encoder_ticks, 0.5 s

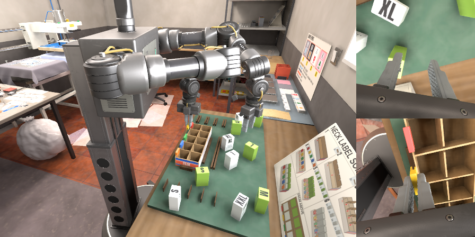R joints 91 -24 -109 107 -71 -4 143, 278 99 112, 0 0 -100, 97 -24 0, 8. L joints 98 -1 -118 77 -65 14 -55, 560 38 146, 0 0 -100, 69 72 0, 42. Torso joints 793. Base. Camera 315 -747 648, -9 85 -51, 99 10 -1
3083,1780,810,3266,1236,1999,3678,8,3166,2040,708,2919,1314,2210,1419,42,793,0,0,2048

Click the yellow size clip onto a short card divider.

3063,1781,799,3255,1235,1981,3666,0,3167,2039,708,2918,1313,2212,1419,42,792,0,0,2048
